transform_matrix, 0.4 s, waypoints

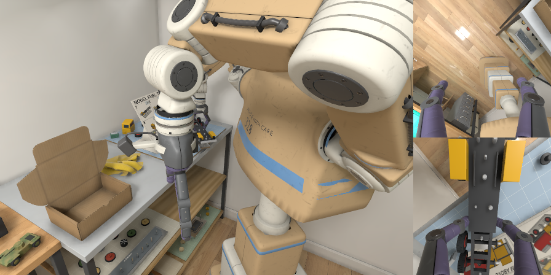R 84 -661 104, 0 0 -100, 99 11 0, 38, tips 0 -29 145, 0 26 146. L 364 187 377, 0 0 -100, 0 -100 0, 126, tips 0 75 146, 0 -74 147. Base. Camera 423 532 690, -27 -85 -46, -96 29 3
right matrix: -0.113 0.994 0.001 0.084 0.994 0.113 -0.002 -0.661 -0.002 0.000 -1.000 0.104; gripper: 0.038; thumb: 0.000 -0.029 0.145; index: 0.000 0.026 0.146
left matrix: 1.000 0.000 -0.002 0.364 0.000 -1.000 0.001 0.187 -0.002 -0.001 -1.000 0.377; gripper: 0.126; thumb: 0.000 0.075 0.146; index: 0.000 -0.074 0.147
base: 0.000 0.000 0.000

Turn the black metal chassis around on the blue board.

right matrix: -0.527 0.850 -0.003 0.086 0.850 0.527 0.005 -0.658 0.005 0.000 -1.000 0.108; gripper: 0.023; thumb: 0.000 -0.001 0.135; index: 0.000 -0.012 0.128
left matrix: 1.000 0.000 -0.002 0.364 0.000 -1.000 0.002 0.187 -0.002 -0.002 -1.000 0.377
